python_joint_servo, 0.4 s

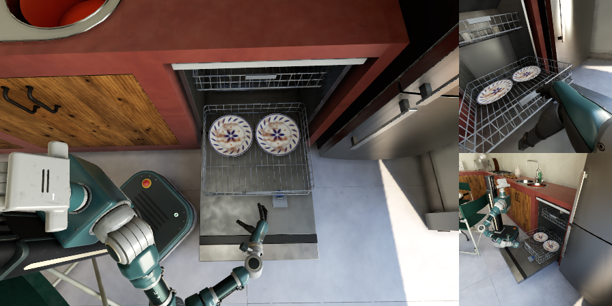R joints -35 43 25 94 118 -48 -24, 366 -363 344, 18 77 -61, 98 -17 7, 96, tips 15 -12 123, 21 106 124, 4 106 125, -13 107 122, -28 104 102. Torso joints 245. Camera 291 -348 1449, 19 21 -96, 69 -72 -2
arm.servo_j([-0.612, 0.756, 0.434, 1.636, 2.055, -0.844, -0.426])
arm.gripper.move(0.096)
arm.move_thumb(0.015, -0.012, 0.123)
arm.move_index(0.021, 0.106, 0.124)
arm.move_middle(0.004, 0.106, 0.125)
arm.move_ring(-0.013, 0.107, 0.122)
arm.move_little(-0.028, 0.104, 0.102)
torso.move(0.245)

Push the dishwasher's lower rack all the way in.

arm.servo_j([-0.616, 0.760, 0.437, 1.643, 2.056, -0.840, -0.420])
arm.move_index(0.022, 0.106, 0.124)
torso.move(0.202)
